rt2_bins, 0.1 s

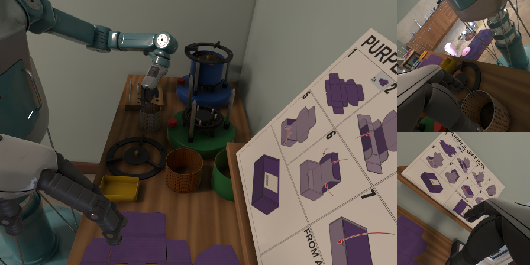R 523 -408 445, 29 0 -96, 96 0 29, 96, tips 15 -12 123, 21 106 124, 4 106 125. L 426 319 115, 1 0 -100, 23 97 0, 66, tips 15 8 124, 15 -102 125, 7 -44 74. Base. Camera 654 -555 710, -3 78 -63, 99 12 10

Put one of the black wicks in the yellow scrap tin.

0 128 128 128 128 128 128 0 128 128 128 128 128 128 128 128 128 128 128 131 128 128 128 79 128 128 128 128 128 128 128 128 128 128 128 128
